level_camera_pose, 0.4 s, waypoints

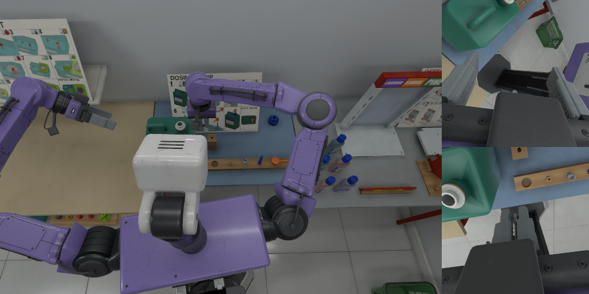R -66 786 480, 0 100 0, 100 0 3, 10. L -368 685 433, 74 67 -1, 49 -55 -68, 94. Base. Camera 1096, 0 90 44, 100 0 0
R484696370500600500600500503010 L408671358574567499549445432094 B500500500

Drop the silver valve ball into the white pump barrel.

R461696376500600500600500503007
